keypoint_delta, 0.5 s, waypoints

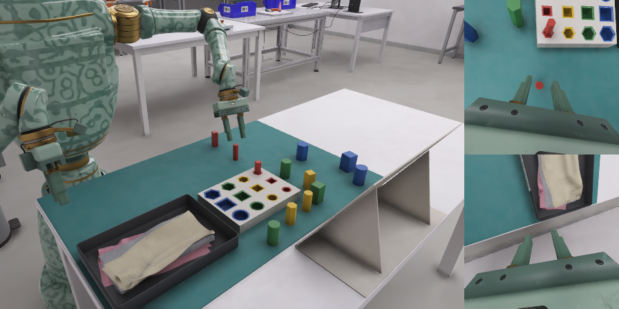R -371 460 620, 23 94 -25, 62 -34 -71, 39. L 19 520 1049, 20 89 -41, -89 0 -45, 39. Base. Camera 1367, 1 49 87, 100 -1 0

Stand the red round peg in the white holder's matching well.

R500500500 L502547500500500500500500500
